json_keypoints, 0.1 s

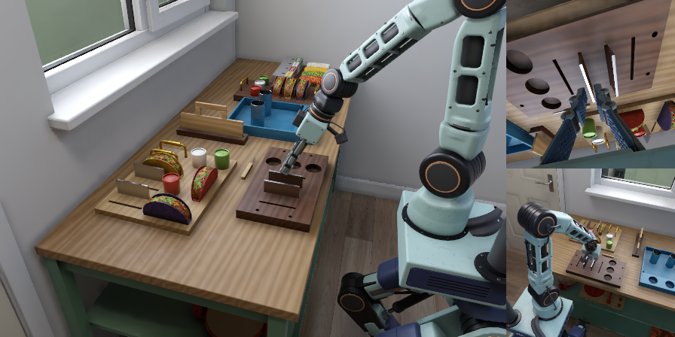R 413 -121 97, 40 0 -92, 1 100 0, 17. Base. Camera 256 840 707, 22 -81 -54, -96 -27 2
{"arm": {"points": [365.5, -120.2, 206.5, 413.3, -139.1, 96.5, 413.7, -102.1, 96.6]}, "base": [0.0, 0.0, 0.000]}

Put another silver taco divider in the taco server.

{"arm": {"points": [399.0, -105.6, 226.5, 446.6, -127.4, 116.5, 447.5, -85.5, 116.6]}}
